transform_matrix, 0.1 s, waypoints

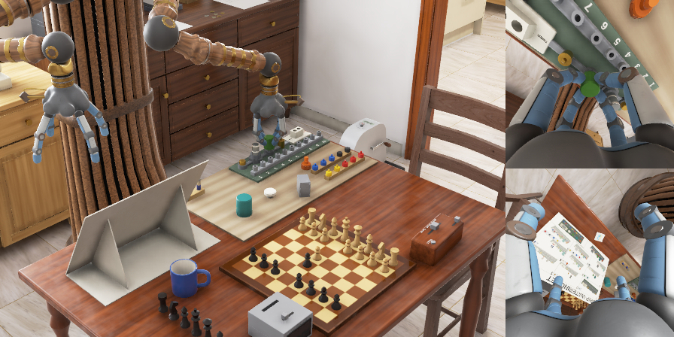R 450 -498 1089, 0 0 -100, 0 100 0, 195, tips 0 -110 179, 109 0 179, 0 109 179, -109 0 179. L 486 269 830, 0 0 -100, 100 -1 0, 30, tips 0 26 178, 25 0 178, 0 -24 178, -24 0 178. Base. Camera 2087 -1455 2042, -61 62 -49, 72 70 -1
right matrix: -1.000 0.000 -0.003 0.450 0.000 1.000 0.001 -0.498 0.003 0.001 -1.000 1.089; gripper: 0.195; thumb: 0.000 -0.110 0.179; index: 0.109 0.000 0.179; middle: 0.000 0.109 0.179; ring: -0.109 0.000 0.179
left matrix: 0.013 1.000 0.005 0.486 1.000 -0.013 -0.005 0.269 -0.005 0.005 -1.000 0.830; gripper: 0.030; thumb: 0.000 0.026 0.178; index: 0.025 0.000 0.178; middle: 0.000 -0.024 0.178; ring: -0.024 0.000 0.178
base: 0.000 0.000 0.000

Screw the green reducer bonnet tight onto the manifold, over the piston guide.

right matrix: -1.000 0.000 -0.001 0.450 0.000 1.000 0.001 -0.499 0.001 0.001 -1.000 1.089
left matrix: 0.280 0.960 0.008 0.486 0.960 -0.280 -0.014 0.268 -0.011 0.012 -1.000 0.830; gripper: 0.015; thumb: 0.000 0.004 0.165; index: -0.008 -0.001 0.157; middle: 0.002 0.009 0.156; ring: 0.009 0.002 0.156
